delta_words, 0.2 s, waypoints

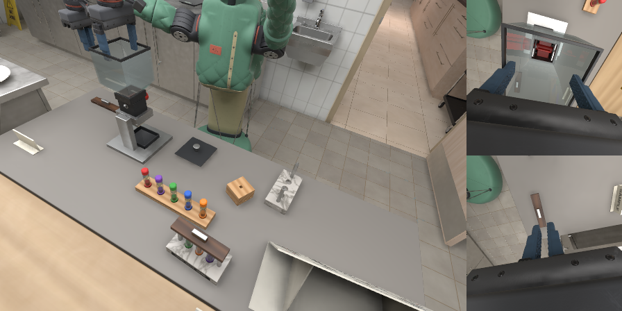R -479 386 885, 0 100 0, -45 0 -89, 12. L -301 317 722, 1 100 -1, -45 0 -89, 94. Base. Camera 687, 8 70 71, 99 -12 0

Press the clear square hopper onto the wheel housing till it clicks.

R right 0 L left 1 up 2 open 3 B500500500
